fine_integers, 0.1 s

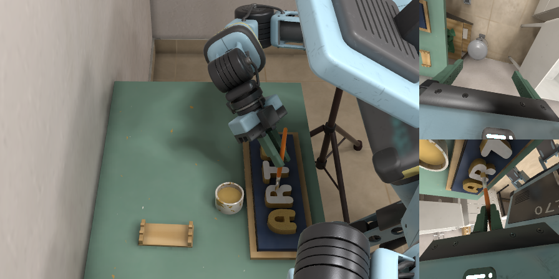R 346 -8 137, -50 51 -70, -72 -70 0, 9. L 395 478 330, 0 0 -100, 0 100 0, 110. Base. Camera 525 749 1016, -3 -68 -73, -100 2 2
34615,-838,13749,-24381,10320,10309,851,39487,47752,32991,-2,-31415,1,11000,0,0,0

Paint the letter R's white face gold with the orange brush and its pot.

32802,-1102,13779,-24376,10305,10331,0,39486,47749,32988,-1,-31415,-2,11000,-16,23,-1
